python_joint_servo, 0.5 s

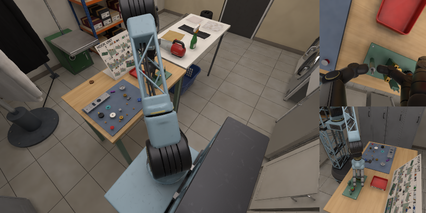R joints 38 49 -11 93 12 38 16, 568 -521 51, 1 -3 -100, 33 -94 3, 19, tips 0 -22 157, 30 122 159, 0 20 160, -30 118 163. Torso joints 579. Base. Camera -16 144 863, 36 -47 -81, -80 -60 0
arm.servo_j([0.658, 0.849, -0.193, 1.631, 0.216, 0.659, 0.283])
arm.gripper.move(0.019)
arm.move_thumb(0.000, -0.022, 0.157)
arm.move_index(0.030, 0.122, 0.159)
arm.move_middle(0.000, 0.020, 0.160)
arm.move_ring(-0.030, 0.118, 0.163)
torso.move(0.579)
base.move(0.000, 0.000, 0.000)

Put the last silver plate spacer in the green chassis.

arm.servo_j([0.645, 0.805, -0.206, 1.641, 0.211, 0.695, 0.298])
arm.gripper.move(0.023)
arm.move_thumb(0.000, -0.024, 0.157)
arm.move_index(0.030, 0.125, 0.157)
arm.move_middle(0.000, 0.022, 0.160)
arm.move_ring(-0.030, 0.125, 0.157)
